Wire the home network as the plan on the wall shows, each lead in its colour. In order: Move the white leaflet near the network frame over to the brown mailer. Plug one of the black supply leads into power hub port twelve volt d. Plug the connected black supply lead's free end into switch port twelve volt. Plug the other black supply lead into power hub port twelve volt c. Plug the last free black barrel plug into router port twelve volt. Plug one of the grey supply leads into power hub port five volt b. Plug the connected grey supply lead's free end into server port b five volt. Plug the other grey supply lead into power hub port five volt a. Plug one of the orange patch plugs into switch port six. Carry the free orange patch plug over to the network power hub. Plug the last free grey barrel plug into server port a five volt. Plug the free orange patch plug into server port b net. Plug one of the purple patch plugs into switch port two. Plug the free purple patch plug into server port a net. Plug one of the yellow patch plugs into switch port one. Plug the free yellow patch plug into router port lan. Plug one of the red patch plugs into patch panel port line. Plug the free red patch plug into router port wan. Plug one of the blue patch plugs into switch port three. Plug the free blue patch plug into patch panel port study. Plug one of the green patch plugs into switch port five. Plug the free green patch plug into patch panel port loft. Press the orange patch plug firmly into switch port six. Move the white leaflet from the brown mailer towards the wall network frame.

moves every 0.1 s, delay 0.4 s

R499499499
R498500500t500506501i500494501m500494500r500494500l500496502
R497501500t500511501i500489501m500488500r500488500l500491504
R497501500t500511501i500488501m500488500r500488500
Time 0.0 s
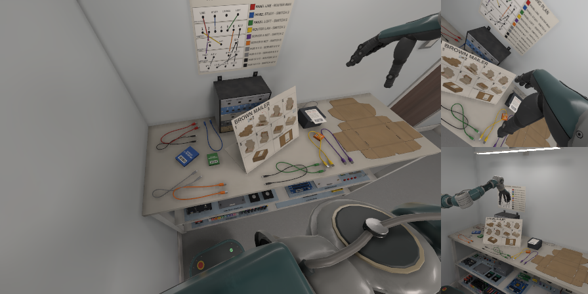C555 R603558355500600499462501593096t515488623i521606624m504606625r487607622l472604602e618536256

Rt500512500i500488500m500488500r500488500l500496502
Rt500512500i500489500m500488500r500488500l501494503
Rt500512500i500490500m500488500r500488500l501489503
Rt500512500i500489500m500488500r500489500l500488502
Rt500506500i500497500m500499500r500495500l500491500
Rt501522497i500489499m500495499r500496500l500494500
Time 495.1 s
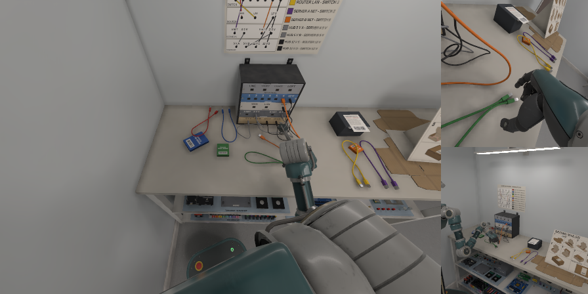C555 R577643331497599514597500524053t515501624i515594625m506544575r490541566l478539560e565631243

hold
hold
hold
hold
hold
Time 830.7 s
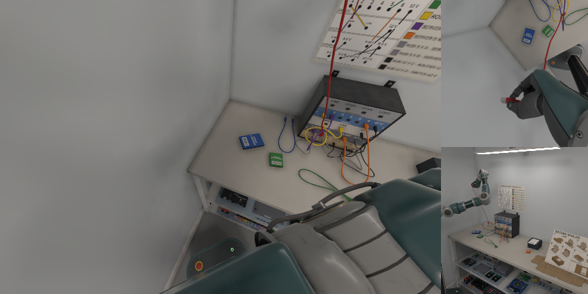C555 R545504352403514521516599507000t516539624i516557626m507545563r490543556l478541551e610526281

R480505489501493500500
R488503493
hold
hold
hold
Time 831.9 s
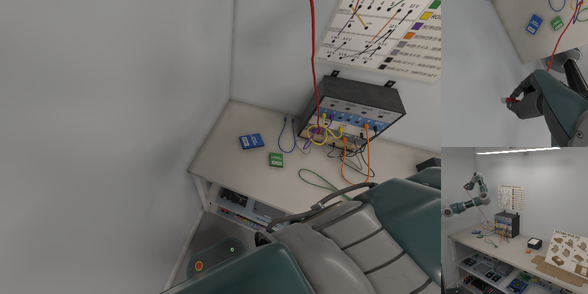C555 R528509343401513502513598513000t516539624i516557626m507545563r490543556l478541551e609526283

R525481517499510502500
R525481517499510502500
R525481516499510502500
R525483516499511502500
R525484516499511502500
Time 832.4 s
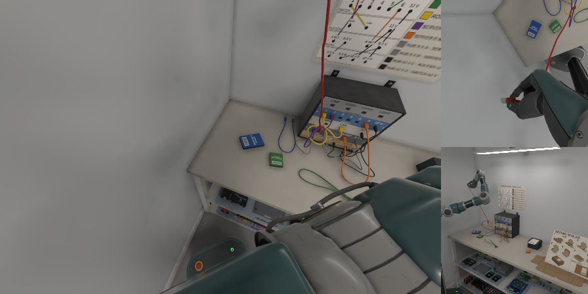C555 R537503350402511513512599511000t516539624i516557626m507545563r490543556l478541551e609525283

R526485516499512502500
R526485516499512502500
R525486516498512501500
R525487516498512501500
R524488516498512501500
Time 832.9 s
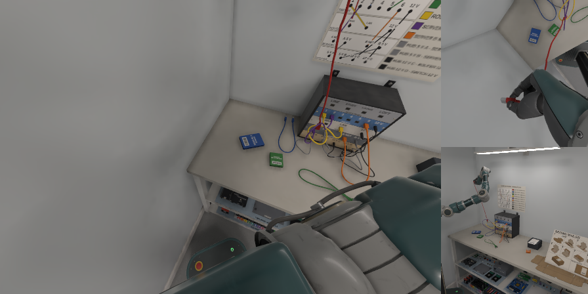C555 R551494360405508531511599507000t516539624i516557626m507545563r490543556l478541551e607519282

R521490513499510502500
R515492509499507501500
R508495504500504500500
R502497500500502500500
hold
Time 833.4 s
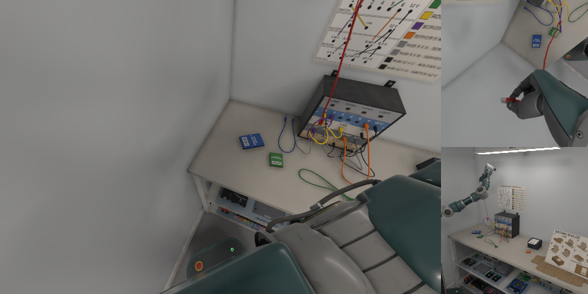C555 R565488370414507550509600502000t516539624i516557626m507545563r490543556l478541551e603513282

hold
hold
hold
hold
R501495490502499499500
R504491481504498497500
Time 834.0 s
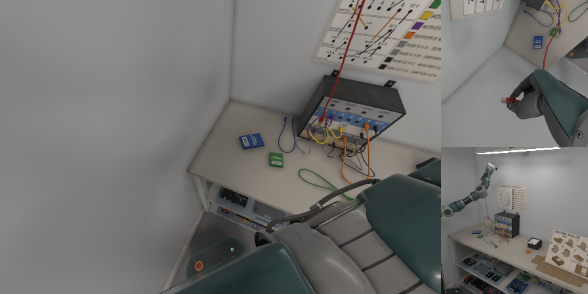C555 R568486373416507554509600501000t516539624i516557626m507545563r490543556l478541551e602510282

R507487473506497495500
R508485470507496495500
R507484469507496495500
R507484469507495496500
R508486469508494500500
R509488470509493505500
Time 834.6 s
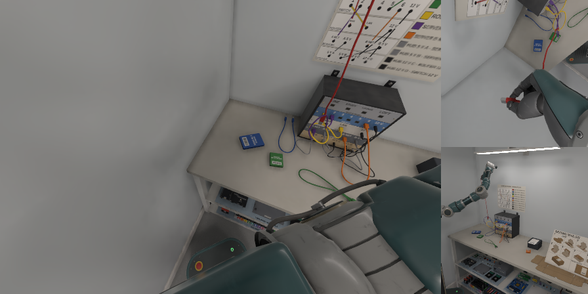C555 R571483365415507552513599507000t516539624i516557626m507545563r490543556l478541551e604511280

R510490472510491509500
R509490472509490511500
R508490472509490512500
R507490472509491512500
R506491476508492511500
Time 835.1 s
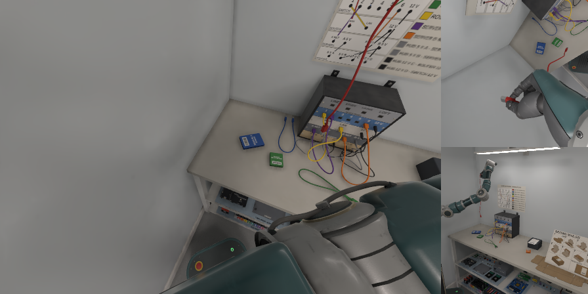C555 R575475350410500544511597523000t519539624i516557626m507545563r490543556l478541551e608516275

R505493482506494508500t502529486i506469484
R502496490504496504500t501521491i505476489m500500499l500501499
Rt500515495i503483493
hold
hold
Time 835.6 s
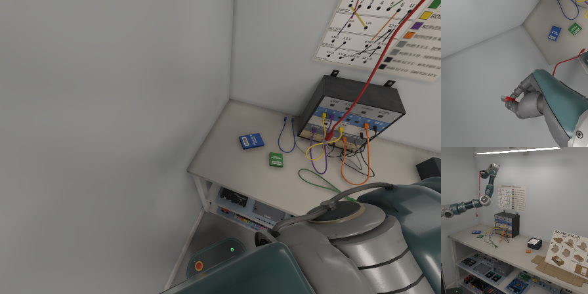C555 R579470337407475528487592537000t520539624i516556626m507545563r490543556l478541551e613529275

Rm500500501l500500501
hold
hold
hold
Rt499516494
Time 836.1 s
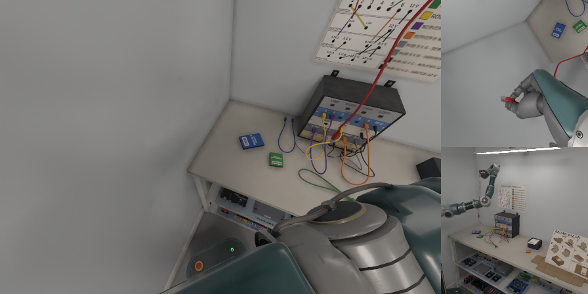C555 R580469336407473525484591539000t519537625i516556626m507545562r490543556l478542550e613531275

hold
hold
hold
hold
hold
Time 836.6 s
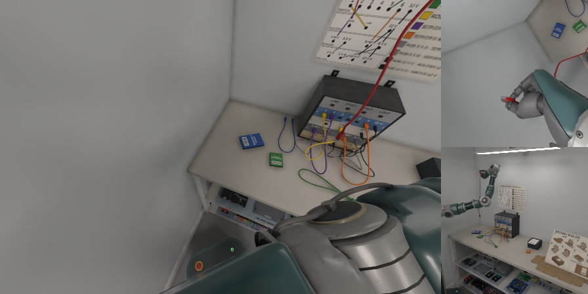C555 R580469336407473525484591539000t518537625i516557626m507545563r490543556l478542551e613531275

hold
hold
hold
hold
hold
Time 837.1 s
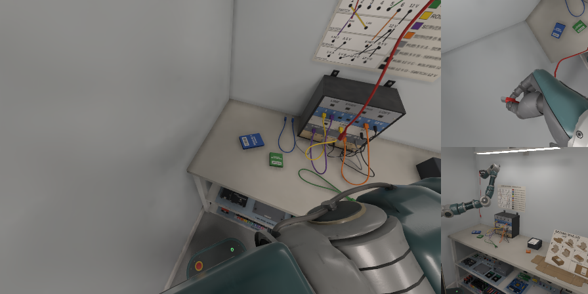C555 R580469336407473525484591539000t517537625i516557626m507545563r490543556l478542551e613531275

hold
hold
hold
hold
hold
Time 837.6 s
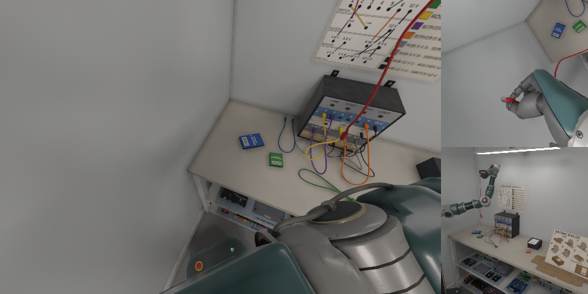C555 R580469336407473525484591539000t517537625i516557626m507545563r490543556l478542551e613531275

hold
R489504500498500497500
R479508502495500493500
R469512503493500490500
R463514503493499488500e497492502
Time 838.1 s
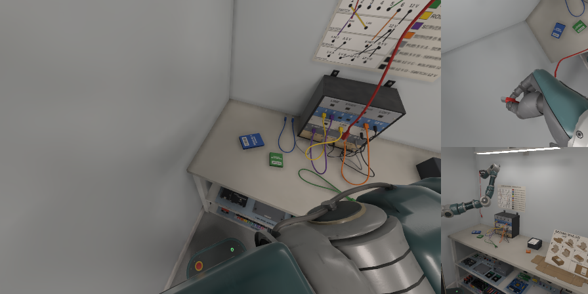C555 R580469336407473525484591539000t517537625i516557626m507545563r490543556l478542551e613531275

R461516504492499487500e495490505
R462517504492499486500e495487501
R463518504492500486500e494483500
R465518503492500487500
R467521504492499489500
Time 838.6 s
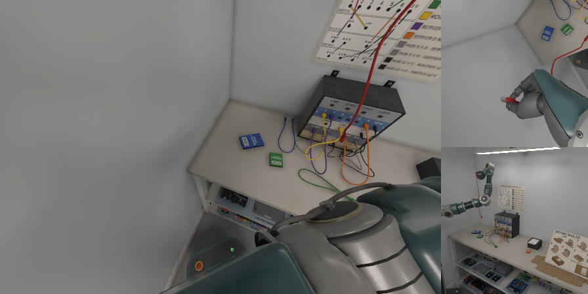C555 R567475337404489526498595530000t517537625i516557626m507545563r490543556l478542551e612528276

R469525504494497492500
R473529504497496498500
R476532505499495503500
R480534505499495506500t500518493i503481492
R482535504499495506500t500521491i504477490
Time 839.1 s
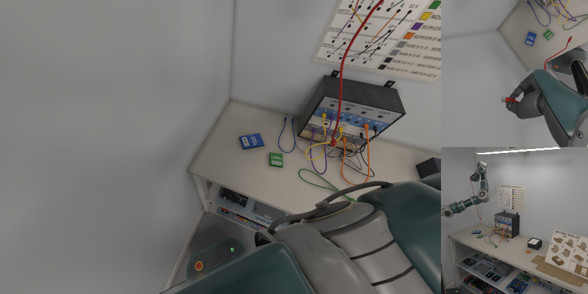C555 R550487340404514525518597516000t517537625i516557626m507545563r490543556l478542551e610520276

R483535502500495506500t501525489i505474488
R485536502500495506500t501521491i504477490
R489538500500496505500t503524490i505474488
R493539497500497503500t502521492i503477490
R497538494501498501500t504524490i504474488
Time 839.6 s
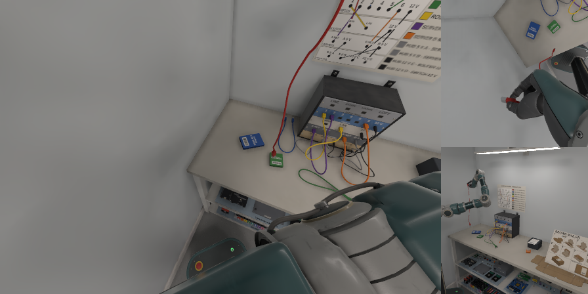C555 R539504342402509516511598515000t516538624i516557626m507545563r490543556l478542551e612531280

R499538491t504527488i504471486
R502537489502500498500t505530486i505468484e493553503
R505537487502501498500t506533483i507466481e491552499
R509537486502501498500
R513537485
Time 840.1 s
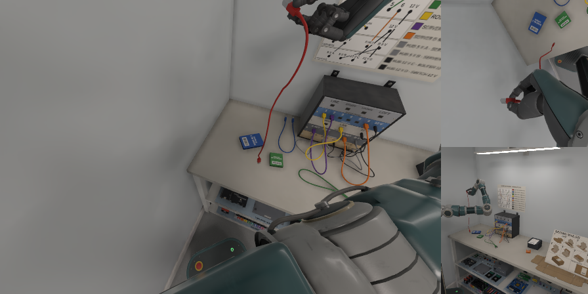C555 R535523342401502510504599517000t515538624i517557626m507545563r490543556l478542551e613553284

R518535484500502498500e491544482
R523533483500504498500e496535472
R529530481499506498500e501527462
R532528480498507499500e504521456
R534527481498507499500e505515451
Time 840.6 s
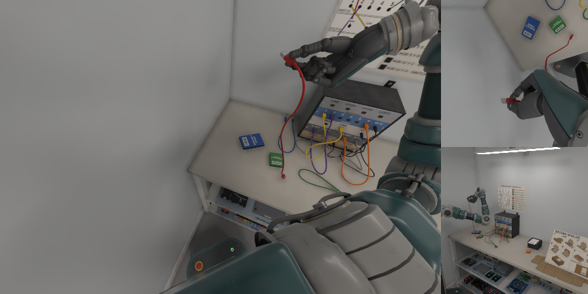C555 R539542335401504512506598519000t515538624i516556626m507545563r490543556l478542551e608580283

R535526481498506499500e505510448
R535526482498506499500e504504446
R534526482498507499500e503499445
R535526484498507499500t506526489i506473487e502494444
R535526487498509499500t505518493i504480492m500500499l500500499e498494451
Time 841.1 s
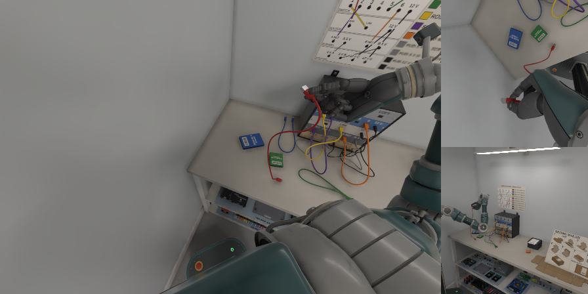C555 R555558327403506523510598517000t515538624i516556626m507545563r490543556l478542551e607594264

R536527490498512501500t504516494i503483493e491504461
R536527492498515503500
R535527495498516504500i500482492
R534526498498517504500i503482493m500500501l501500501
R533525501498518505500
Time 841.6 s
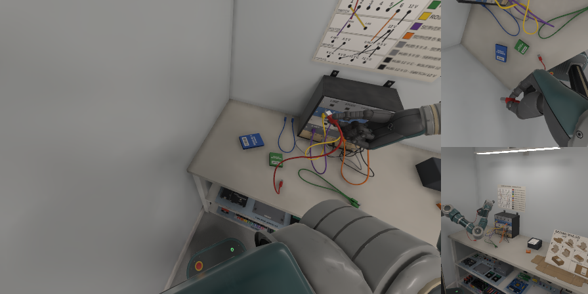C555 R574571320407508536513599512000t517538624i519557626m507545562r490543556l478542550e608594237

R532525503497518505500
R529524506497518505500t501515495i502481493
R526524510498518504500t502517494i502479492
R522523514499516503500t501515495i501481493
R519523518499512502500t502518493i500480491
